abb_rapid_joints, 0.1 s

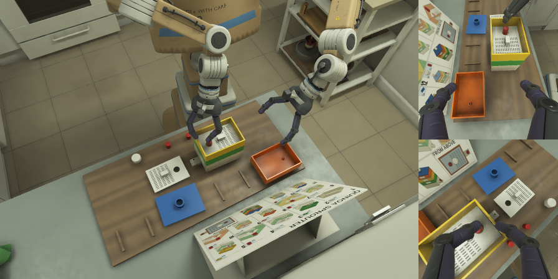R joints 124 -6 -125 87 -69 11 -59, 489 -135 151, 38 -25 -89, -55 -83 0, 23, tips 0 -20 146, 0 20 146. L joints 119 18 -138 78 -11 39 -173, 523 86 173, 11 -60 -79, -98 -18 0, 112, tips 0 65 146, 0 -64 147. Torso joints 508. Base. Camera 960 -238 988, -47 13 -87, 27 96 -1
T_ROB_R: MoveAbsJ [123.5,-6.5,-125.1,86.5,-69.2,11.4,-58.8], vmax, fine, tool0;
T_ROB_R: g_MoveTo 23.3;
T_ROB_R: Set_thumb [0.0,-20.1,145.7];
T_ROB_R: Set_index [0.0,19.7,145.9];
T_ROB_L: MoveAbsJ [118.9,18.3,-137.5,77.5,-10.8,38.7,-173.3], vmax, fine, tool0;
T_ROB_L: g_MoveTo 112.1;
T_ROB_L: Set_thumb [0.0,64.6,146.2];
T_ROB_L: Set_index [0.0,-64.1,147.2];
Set_torso [507.8];
Set_base [0.0,0.0,0.0];

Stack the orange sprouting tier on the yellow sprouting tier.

T_ROB_R: MoveAbsJ [125.8,0.6,-125.7,98.9,-70.0,4.4,-54.9], vmax, fine, tool0;
T_ROB_R: g_MoveTo 23.6;
T_ROB_R: Set_index [0.0,19.7,146.2];
T_ROB_L: MoveAbsJ [112.6,16.6,-139.8,69.8,-5.3,40.2,-173.8], vmax, fine, tool0;
T_ROB_L: g_MoveTo 111.9;
T_ROB_L: Set_thumb [0.0,65.1,146.3];
T_ROB_L: Set_index [0.0,-64.7,147.0];
Set_base [0.1,0.2,0.0];
